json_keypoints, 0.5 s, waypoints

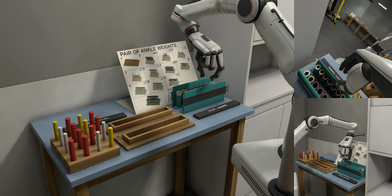R 619 101 964, 0 -1 -100, -75 -66 1, 35, tips 21 39 176, 33 95 178, 9 95 178, -14 57 94, -30 55 85. Base. Camera -548 593 1357, 91 -16 -38, -18 -98 -1
{"arm": {"points": [619.4, 101.8, 1083.9, 640.0, 119.0, 963.8, 598.5, 82.5, 964.1], "thumb": [21.4, 38.5, 176.3], "index": [33.5, 95.2, 177.6], "middle": [8.6, 95.0, 177.9], "ring": [-14.3, 57.0, 93.9], "little": [-30.3, 55.2, 84.8]}, "base": [0.0, 0.0, 0.000]}

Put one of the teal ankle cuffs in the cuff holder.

{"arm": {"points": [619.7, 105.0, 1057.1, 644.8, 116.1, 937.0, 594.2, 92.5, 937.2], "thumb": [21.5, 38.2, 176.3], "index": [33.5, 95.4, 177.7], "middle": [8.6, 95.6, 177.4], "ring": [-13.9, 57.0, 93.9], "little": [-29.5, 55.0, 84.4]}, "base": [-0.1, -0.1, 0.000]}
